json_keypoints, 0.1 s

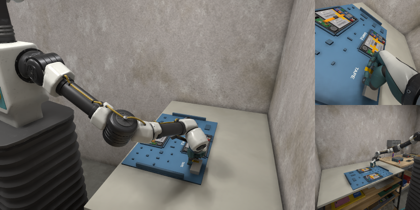R 370 -603 18, -2 12 -99, 99 17 0, 7, tips 17 32 106, 18 63 108, 6 44 74, -10 41 66, -21 39 59. Base. Camera -434 -900 682, 79 47 -40, 51 -86 0
{"arm": {"points": [372.0, -617.8, 137.4, 356.3, -605.8, 18.3, 382.7, -601.1, 18.3], "thumb": [17.4, 31.5, 105.9], "index": [17.9, 63.1, 107.6], "middle": [6.2, 43.6, 73.8], "ring": [-9.5, 40.5, 65.6], "little": [-21.3, 39.1, 59.3]}, "base": [0.0, 0.0, 0.000]}

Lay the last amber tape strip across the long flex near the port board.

{"arm": {"points": [372.2, -617.9, 137.4, 359.8, -605.3, 18.3, 379.7, -601.8, 18.3], "thumb": [17.4, 36.4, 105.9], "index": [17.9, 58.3, 107.5], "middle": [6.1, 43.8, 73.9], "ring": [-9.6, 40.6, 66.1], "little": [-21.2, 39.1, 59.4]}, "base": [0.0, 0.1, 0.000]}
